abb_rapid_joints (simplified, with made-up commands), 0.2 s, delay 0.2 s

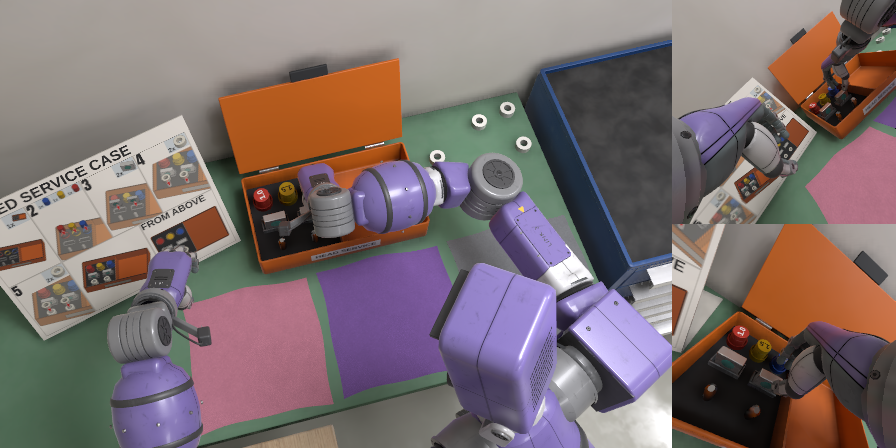R joints 127 15 -78 87 49 -105 89, 624 -26 89, 8 -2 -100, 89 -45 8, 27, tips 15 26 125, 23 68 126, 7 68 126, -10 40 66. L joints 143 61 -82 86 108 -69 -13, 590 258 202, 13 -12 -98, -75 64 -17, 37, tips 15 -20 124, 21 -73 126, 4 -73 125, -12 -73 121. Torso joints 304. Base. Camera 114 297 1300, 33 -25 -91, -64 -77 -3
T_ROB_R: MoveAbsJ [126.8,15.1,-77.8,86.7,49.0,-104.8,88.5], v10, fine, tool0;
T_ROB_R: g_MoveTo 26.8;
T_ROB_R: Set_thumb [15.4,26.0,124.7];
T_ROB_R: Set_index [23.5,67.8,125.6];
T_ROB_R: Set_middle [6.7,67.8,125.7];
T_ROB_R: Set_ring [-9.9,39.9,66.1];
T_ROB_L: MoveAbsJ [143.4,61.1,-82.3,86.0,108.5,-68.9,-12.7], v10, fine, tool0;
T_ROB_L: g_MoveTo 37.3;
T_ROB_L: Set_thumb [15.5,-20.3,124.5];
T_ROB_L: Set_index [21.3,-72.7,125.6];
T_ROB_L: Set_middle [3.6,-72.6,125.2];
T_ROB_L: Set_ring [-12.5,-73.4,121.3];
Set_torso [303.8];
Set_base [0.0,0.0,0.0];

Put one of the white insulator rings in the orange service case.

T_ROB_R: MoveAbsJ [128.7,26.3,-73.7,96.1,53.9,-103.0,78.5], v300, fine, tool0;
T_ROB_R: g_MoveTo 49.3;
T_ROB_R: Set_thumb [15.4,14.5,124.1];
T_ROB_R: Set_index [24.0,79.1,125.6];
T_ROB_R: Set_middle [6.7,79.0,125.1];
T_ROB_R: Set_ring [-9.9,39.9,66.2];
T_ROB_L: MoveAbsJ [143.5,61.1,-82.2,85.9,108.5,-69.0,-12.7], v10, fine, tool0;
T_ROB_L: g_MoveTo 37.2;
T_ROB_L: Set_thumb [15.2,-20.0,124.4];
Set_base [-0.1,-0.1,0.0];
